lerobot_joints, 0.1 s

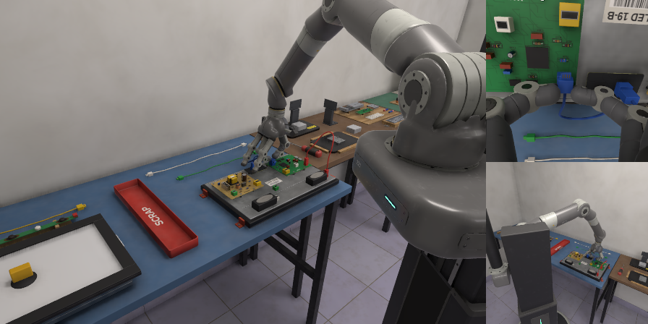R joints 84 68 11 74 -23 47 -118, 217 -629 861, 4 2 -100, 83 56 5, 11, tips 0 -20 158, 30 107 170, 0 15 159, -30 107 170. Torso joints 917. Base. Camera 436 501 1447, -9 -88 -46, -100 9 3
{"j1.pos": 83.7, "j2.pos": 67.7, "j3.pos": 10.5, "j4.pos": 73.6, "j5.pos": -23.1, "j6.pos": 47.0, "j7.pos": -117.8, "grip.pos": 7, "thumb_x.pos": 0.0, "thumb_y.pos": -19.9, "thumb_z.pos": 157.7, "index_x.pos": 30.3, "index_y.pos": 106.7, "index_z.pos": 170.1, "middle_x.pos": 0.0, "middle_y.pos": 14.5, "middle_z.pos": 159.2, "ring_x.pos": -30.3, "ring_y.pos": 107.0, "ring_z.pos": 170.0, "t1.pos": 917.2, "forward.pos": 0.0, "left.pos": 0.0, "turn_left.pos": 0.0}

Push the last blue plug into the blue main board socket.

{"j1.pos": 83.8, "j2.pos": 66.7, "j3.pos": 10.6, "j4.pos": 74.4, "j5.pos": -23.1, "j6.pos": 47.5, "j7.pos": -117.9, "grip.pos": 0, "thumb_x.pos": 0.0, "thumb_y.pos": -14.6, "thumb_z.pos": 155.7, "index_x.pos": 30.3, "index_y.pos": 107.9, "index_z.pos": 169.4, "middle_x.pos": 0.0, "middle_y.pos": 7.9, "middle_z.pos": 157.5, "ring_x.pos": -30.3, "ring_y.pos": 108.1, "ring_z.pos": 169.3, "t1.pos": 917.1, "forward.pos": 0.0, "left.pos": 0.0, "turn_left.pos": 0.0}
